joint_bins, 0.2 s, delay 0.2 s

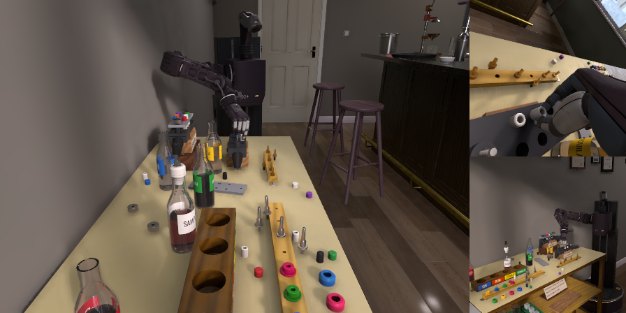R joints 115 50 -123 99 83 -40 31, 572 -187 902, 4 -2 -100, 92 39 3, 3, tips 13 28 104, 13 49 105, 6 38 53, -8 36 47, -18 35 43. Torso joints 551. Base. Camera 1650 -515 1245, -90 25 -35, 27 96 -1

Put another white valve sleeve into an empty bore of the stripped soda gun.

123 129 133 128 125 126 128 0 128 132 126 128 125 126 128 128 128 128 128 128 128 128 128 128 128 128 128
